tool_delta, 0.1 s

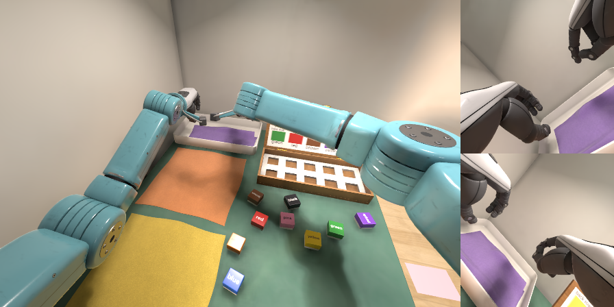R 42 344 580, 3 93 38, 5 -38 92, 0, tips 33 78 95, 28 110 121, 5 40 64. L -118 345 618, 6 87 50, -9 50 -86, 31, tips 15 -24 124, 21 -70 125, 4 -70 125. Base. Head 0 40. Camera 462, 0 64 77, 100 0 0

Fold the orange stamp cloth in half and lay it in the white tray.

R500500500500500500514t494456527i495498502m499513538 L500500500500500500501t500500500i500500500m500500500 B500500500 E501500
